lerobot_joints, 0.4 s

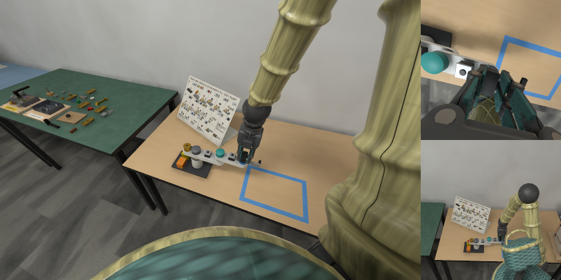R joints 158 2 -7 139 1 -19 29, 490 -276 187, 1 -1 -100, -61 -79 0, 25. Torso joints 645. Base. Head -16 45. Camera 129 -23 696, 68 -19 -71, -27 -96 0
{"j1.pos": 157.8, "j2.pos": 2.1, "j3.pos": -7.0, "j4.pos": 138.7, "j5.pos": 1.3, "j6.pos": -18.5, "j7.pos": 29.2, "grip.pos": 23, "t1.pos": 645.3, "forward.pos": 0.0, "left.pos": 0.0, "turn_left.pos": 0.0, "pan.pos": -15.9, "tilt.pos": 45.0}

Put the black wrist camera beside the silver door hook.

{"j1.pos": 157.0, "j2.pos": 2.3, "j3.pos": -6.9, "j4.pos": 138.6, "j5.pos": 1.3, "j6.pos": -17.8, "j7.pos": 29.1, "grip.pos": 14, "t1.pos": 645.4, "forward.pos": -0.1, "left.pos": 0.1, "turn_left.pos": 0.0, "pan.pos": -15.8, "tilt.pos": 45.0}
